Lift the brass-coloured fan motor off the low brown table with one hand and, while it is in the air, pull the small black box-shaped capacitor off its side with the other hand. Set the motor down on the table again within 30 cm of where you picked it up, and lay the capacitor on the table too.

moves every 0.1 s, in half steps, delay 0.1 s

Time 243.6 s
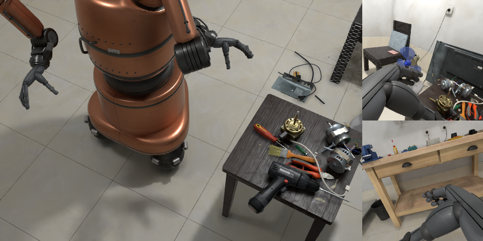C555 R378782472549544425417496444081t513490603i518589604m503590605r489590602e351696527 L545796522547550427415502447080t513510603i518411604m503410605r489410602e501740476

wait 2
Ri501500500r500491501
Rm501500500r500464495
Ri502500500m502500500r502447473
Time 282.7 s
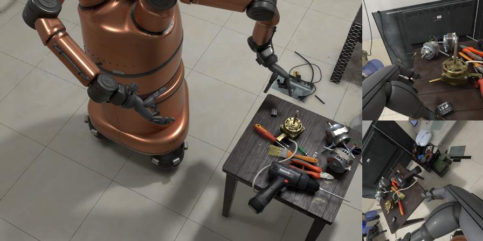C555 R480780461584522549519573435081t512489603i520589604m505589605r492534555e389722509 L588845525487578439402500521060t513511603i513412604m505464562r492466555e559740534

done
